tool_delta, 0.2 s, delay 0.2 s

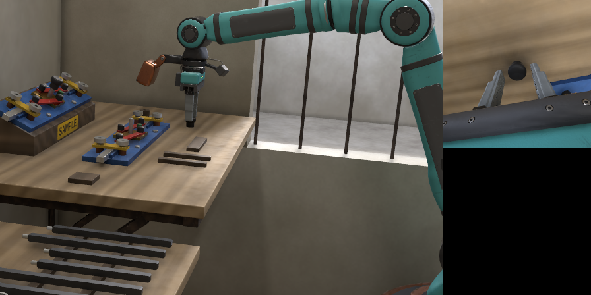R -56 414 1982, 0 100 0, -16 0 -99, 44. Camera 447, 2 24 97, 100 -7 0

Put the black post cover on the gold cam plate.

R500500510500500500500
